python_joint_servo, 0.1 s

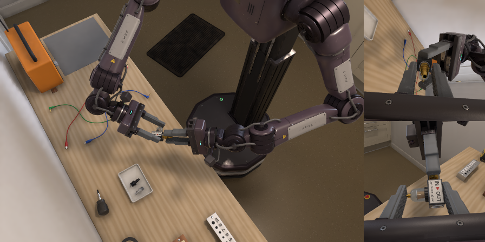R joints 78 -6 -121 29 -21 83 -152, 523 125 174, -56 72 -40, 69 68 26, 54. L joints -17 35 0 114 -33 1 -78, 508 161 183, 72 -65 -24, -3 -39 92, 23. Torso joints 857. Camera 709 526 1088, -26 -38 -89, -83 56 1
right.servo_j([1.359, -0.098, -2.110, 0.512, -0.372, 1.454, -2.659])
right.gripper.move(0.054)
left.servo_j([-0.293, 0.612, 0.000, 1.986, -0.572, 0.016, -1.361])
left.gripper.move(0.023)
torso.move(0.857)

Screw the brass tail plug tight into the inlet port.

right.servo_j([1.360, -0.097, -2.109, 0.515, -0.373, 1.453, -2.659])
right.gripper.move(0.045)
left.servo_j([-0.291, 0.522, 0.060, 1.979, -0.660, -0.013, -0.960])
